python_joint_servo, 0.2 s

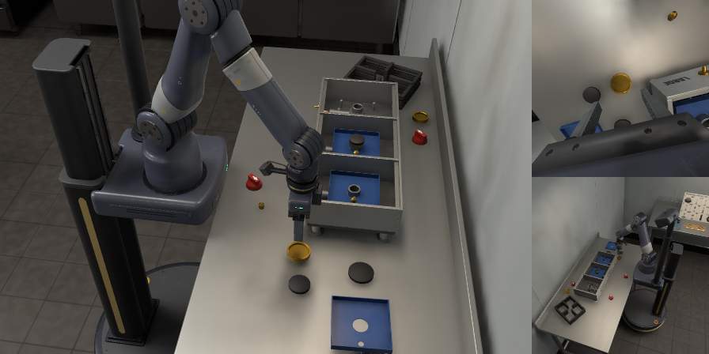R joints 23 30 107 0 44 -23, 397 -141 120, 0 0 -100, -1 100 0, 74. Torso joints 580. Base. Camera 461 -1056 1095, -11 73 -67, 99 15 0
arm.servo_j([0.398, 0.518, 1.859, 0.003, 0.765, -0.410])
arm.gripper.move(0.074)
torso.move(0.580)
base.move(0.000, 0.000, 0.000)

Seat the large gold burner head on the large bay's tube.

arm.servo_j([0.399, 0.635, 1.882, -0.003, 0.620, -0.404])
